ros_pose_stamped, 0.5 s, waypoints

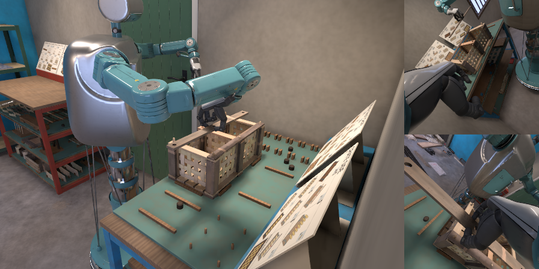R 381 -365 293, 1 -1 -100, -71 70 -1, 15, tips 18 26 107, 17 66 108, 6 45 63. L 401 351 280, 0 0 -100, -24 97 0, 25, tips 17 -19 107, 17 -75 107, 6 -43 74. Base. Camera 239 -1161 655, 12 90 -43, 99 -13 2
right_pose: {position: {x: 0.3807, y: -0.3647, z: 0.2926}, orientation: {x: -0.386, y: 0.922, z: -0.003, w: 0.002}}
right_gripper: {position: 0.0146}
right_thumb: {thumb_x: 0.0180, thumb_y: 0.0258, thumb_z: 0.1068}
right_index: {index_x: 0.0173, index_y: 0.0662, index_z: 0.1079}
right_middle: {middle_x: 0.0062, middle_y: 0.0446, middle_z: 0.0627}
left_pose: {position: {x: 0.4011, y: 0.3512, z: 0.2795}, orientation: {x: -0.119, y: 0.993, z: 0.002, w: 0.001}}
left_gripper: {position: 0.0253}
left_thumb: {thumb_x: 0.0168, thumb_y: -0.0189, thumb_z: 0.1068}
left_index: {index_x: 0.0165, index_y: -0.0751, index_z: 0.1075}
left_middle: {middle_x: 0.0062, middle_y: -0.0435, middle_z: 0.0738}
base: {forward: 0.0000, left: 0.0000, turn_left: 0.000}

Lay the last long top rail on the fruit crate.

right_pose: {position: {x: 0.3815, y: -0.1704, z: 0.2580}, orientation: {x: -0.386, y: 0.923, z: 0.001, w: 0.002}}
right_gripper: {position: 0.0000}
right_thumb: {thumb_x: 0.0182, thumb_y: 0.0382, thumb_z: 0.1011}
right_index: {index_x: 0.0197, index_y: 0.0521, index_z: 0.1013}
right_middle: {middle_x: 0.0062, middle_y: 0.0446, middle_z: 0.0626}
left_pose: {position: {x: 0.4014, y: 0.3512, z: 0.2797}, orientation: {x: -0.119, y: 0.993, z: 0.002, w: 0.001}}
left_gripper: {position: 0.0252}
left_thumb: {thumb_x: 0.0167, thumb_y: -0.0188, thumb_z: 0.1067}
left_index: {index_x: 0.0165, index_y: -0.0751, index_z: 0.1074}
left_middle: {middle_x: 0.0062, middle_y: -0.0434, middle_z: 0.0732}
